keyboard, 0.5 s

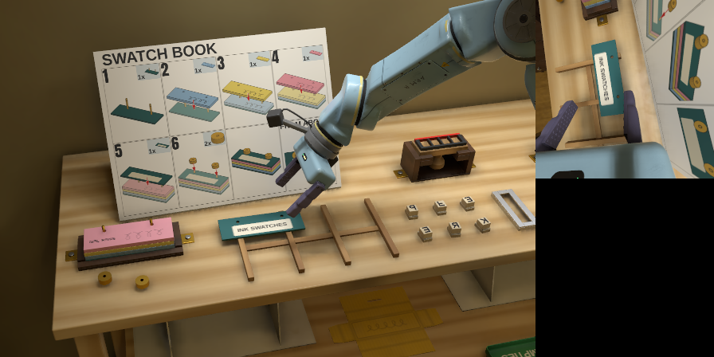R 29 688 873, -64 76 -13, -21 -1 98, 72. Base. Camera 763, 0 62 79, 100 0 0

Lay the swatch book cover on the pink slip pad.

> a15 f22 s6 x6
